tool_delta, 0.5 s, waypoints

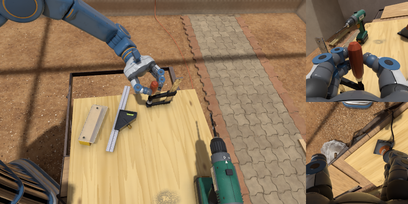R -253 394 -105, 0 100 0, 58 0 82, 115, tips 0 -72 116, 15 70 117, -15 70 117. L 41 508 427, 58 24 -77, -81 20 -55, 19, tips 0 20 115, 15 -22 117, -16 -20 117. Camera 1528, 7 81 58, 100 -8 0

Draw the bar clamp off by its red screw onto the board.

R500500500 L475541599493437524485t499482489i504521487m504516490
